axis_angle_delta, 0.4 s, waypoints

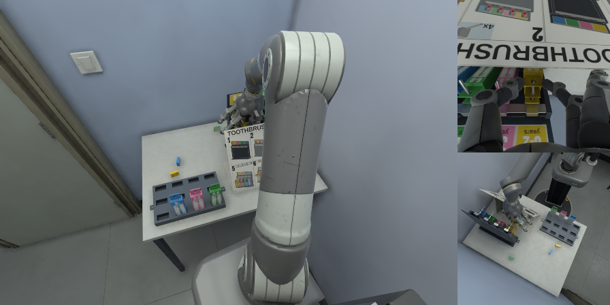R 624 -217 225, 22 1 -98, 12 99 4, 34, tips 0 -31 176, 30 112 167, 0 27 178, -30 109 169. Base. Head -23 49. Camera 11 126 819, 60 -26 -75, -39 -92 0

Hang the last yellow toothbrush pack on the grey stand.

position: 2.0 -0.1 -0.4; gripper: 1.9; thumb: 0.0 0.2 -0.1; index: 0.0 0.6 -0.4; middle: 0.0 -0.4 -0.1; ring: 0.0 0.5 -0.3
base: 0.0 0.0 0.0
head: 0.1 0.0
